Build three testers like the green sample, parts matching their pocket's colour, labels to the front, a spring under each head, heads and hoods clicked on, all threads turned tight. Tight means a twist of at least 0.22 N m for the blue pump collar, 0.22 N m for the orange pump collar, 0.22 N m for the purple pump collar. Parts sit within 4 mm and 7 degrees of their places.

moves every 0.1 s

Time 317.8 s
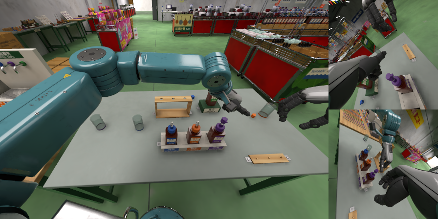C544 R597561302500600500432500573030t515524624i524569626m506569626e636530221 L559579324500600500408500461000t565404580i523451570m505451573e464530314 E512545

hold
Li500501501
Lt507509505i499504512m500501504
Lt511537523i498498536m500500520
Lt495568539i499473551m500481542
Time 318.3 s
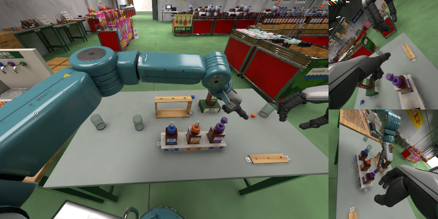C544 R597561303500600500432500573030t515524624i524569626m506569626e636530221 L559579324500600501408500461000t571415587i522455585m505453579e464529314 E512545

Lt458588538i501449542m501455547
Lt446573522i503446517m501445530
Lt453544506m501465510
Lt480521497i501486497m501481500
Lt492509498m500492500
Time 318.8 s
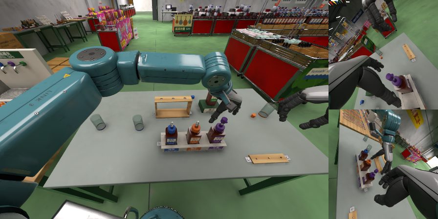C544 R597561303500600500432500573030t515524624i524569626m506569626e636531221 L559579324500600501408501461096t519509624i524395624m506397625e464530314 E512545

Lt495504499
Lt496502499m500498500
L499499500499500500500t498498500i500506501m500502499
L493492501t499493501i500511501m500508499
L485486503500502500500t500487501i500514501m500512500
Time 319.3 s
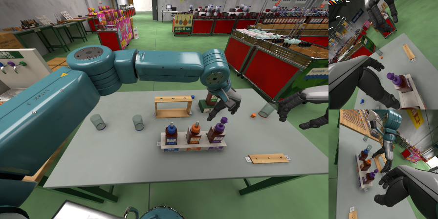C544 R597561303500600500432500573030t515524624i524569626m506569626e636530221 L557577325500600500408500462091t515507624i523403625m506399625e462529314 E512545

L470486505500503500500t500485501i500512500m500513500
L456490508500504500500t500487500i500510500m500513500
L449495509500504500500t500494500i500504500m500505500e451499505
L447499509500504501500t500496500i500503500m500505500e449500501
L447502509500505501500t500493500i500502500m500502500e450504498
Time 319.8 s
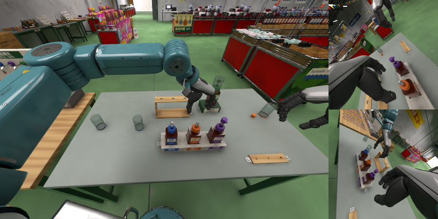C544 R597561303500600500432500573030t515524624i524569626m506569626e636531221 L533573329500600501405501469064t516493624i523414626m506413625e440528317 E512545

L447504509499505501500t500498500i500501500e451508495
L447506509499504501500t500494500i500503500m500503500e450508491
L447506510500504500500t500502500i501500500m500501500
L448507509500505500500
L448508509499505501500
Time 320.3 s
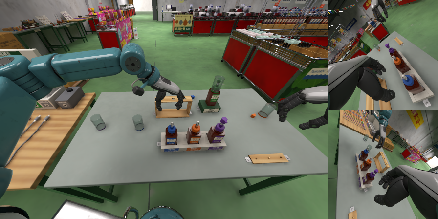C544 R597561303500600500432500573030t515524624i524569626m506569626e636531221 L504577334501600500403501477060t515490624i524415626m506415625e413533311 E512545

L448508510499504501500i500499500
L448509509500504501500
L448510509500504500500e466506477
L448510509500504500500
L448510510500505501500
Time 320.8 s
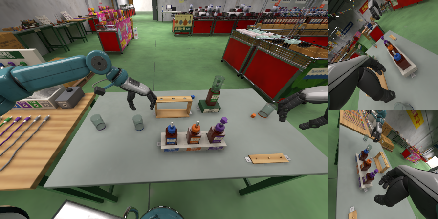C544 R597561303500600500432500573030t515524624i524569626m506569626e636531221 L476582338501600500401501485061t515491624i524415626m506415625e393538299 E512545

L449511509500505501500
L449511509500504501500
L448512509500504501500
L448512509500505500500
L449513509500505500500
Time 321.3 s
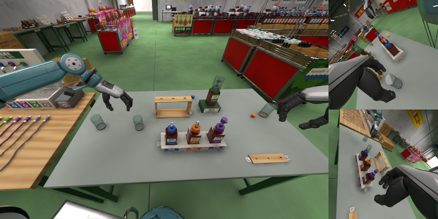C544 R597561303500600500432500573030t515524624i524569626m506569626e636531221 L447588343501600500400501493062t515491624i524415626m506415625e383542288 E512545

L449513509500504501500e492501489
L449514509500504501500e494499492
L450515509500505501500
L450516509500505501500
L452517509500504500500
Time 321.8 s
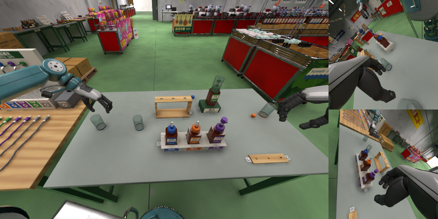C544 R597561303500600500432500573030t515524624i524569626m506569626e636531221 L420596348500600500400500501062t515491624i524415626m506415625e380543283 E512545

L455517508500504500500
L466516506500503501500
L478514504500502501500
L490509502
hold
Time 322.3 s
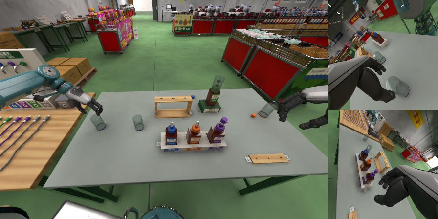C544 R597561303500600500432500573030t515524624i524569626m506569626e636531221 L407603350501600500400501505062t515491624i524415626m506415625e382546286 E512545

hold
hold
L500505500
L500510500
L500516500500500501500
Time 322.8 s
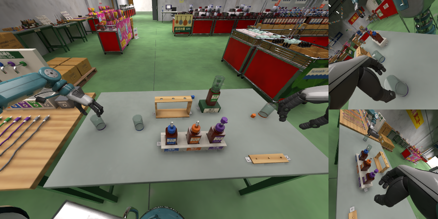C544 R597561303500600500432500573030t515524624i524569626m506569626e636531221 L407605350500600500400500505062t515491624i524415626m506415625e382546286 E512545

L500520500
L500520500
L500517501
L500512500
L501507500
